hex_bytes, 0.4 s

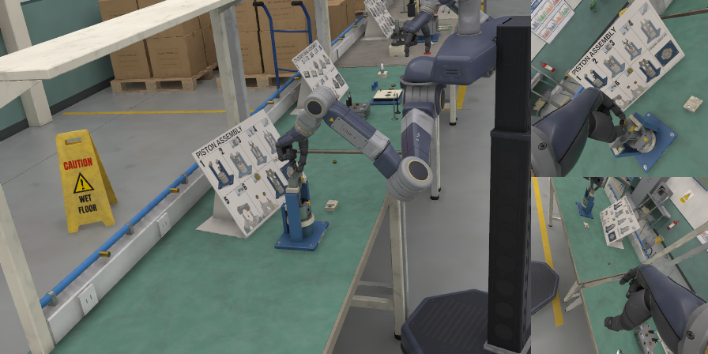R 496 521 2230, 0 100 0, -93 0 -38, 49, tips 15 3 125, 15 90 125, 6 44 74, -10 40 66, -22 39 60. L 5 659 1598, 0 100 1, 76 1 -64, 2, tips 12 -34 125, 18 -56 126, 7 -44 69, -10 -42 62, -22 -41 56. Base. Camera 874, -5 39 92, 99 13 0

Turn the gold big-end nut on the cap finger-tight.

8008008008008008007D1800800800800800800800800800800800800800800800800800800800800800FFF7F77F07FF80C802801800800800800800800800800800800800800
